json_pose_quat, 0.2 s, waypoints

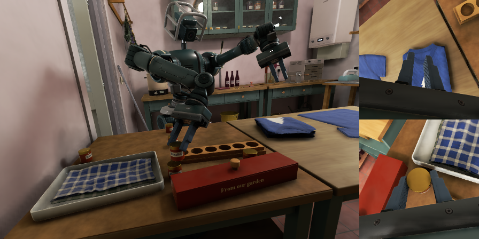R 543 -510 917, 7 -67 -74, -99 -11 0, 39. L 631 -48 1066, 43 -19 -88, -88 -30 -36, 18. Base. Camera 888 -768 1105, -76 60 -26, 64 77 -8
{"right": {"position": [0.543, -0.510, 0.917], "rotation": [0.243, 0.695, -0.622, 0.268], "gripper": 0.039}, "left": {"position": [0.631, -0.048, 1.066], "rotation": [0.057, -0.770, 0.591, -0.234], "gripper": 0.018}, "base": [0.000, 0.000, 0.000]}

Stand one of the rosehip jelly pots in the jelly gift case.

{"right": {"position": [0.542, -0.406, 0.916], "rotation": [0.272, 0.617, -0.699, 0.238], "gripper": 0.029}, "left": {"rotation": [0.060, -0.771, 0.588, -0.236]}, "base": [0.000, 0.000, -0.001]}
